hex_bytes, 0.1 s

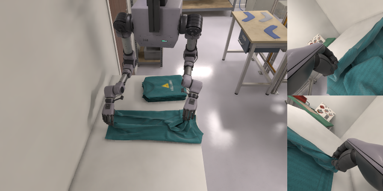R -279 996 830, -2 95 -33, -5 -33 -94, 0, tips 16 44 122, 22 59 127, 5 58 126, -11 52 123, -29 51 109. L 216 964 823, -13 95 -29, 39 32 86, 0, tips 13 -47 120, 21 -55 125, 5 -56 125, -11 -51 122, -29 -52 109. Base. Camera 1868, -4 67 74, 100 6 0

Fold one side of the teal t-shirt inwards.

7F87CC81D7F7800803FFF80080080080080080080080080080080080080080080081485584A800800800FFF800800800800800800800800800800800800800800800800800800
